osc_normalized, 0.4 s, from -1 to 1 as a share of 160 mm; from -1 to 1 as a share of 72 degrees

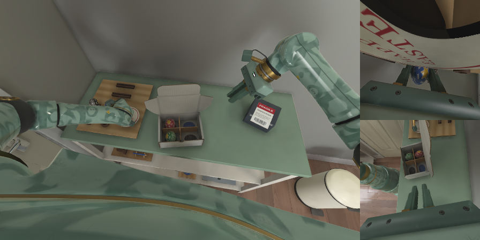R 469 -69 229, -16 50 -85, 95 32 1, 12. L 429 456 39, 44 70 -57, -85 53 0, 43. Base. Head 15 60. Camera 91 17 665, 48 13 -87, 26 -97 0

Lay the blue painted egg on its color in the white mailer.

[0.000, 0.000, 0.000, 0.000, 0.000, 0.000, 0.78, -0.057, -0.121, 0.252, -0.073, -0.049, 0.046, 0.25, 0.000, 0.000, 0.000, 0.000, 0.000]
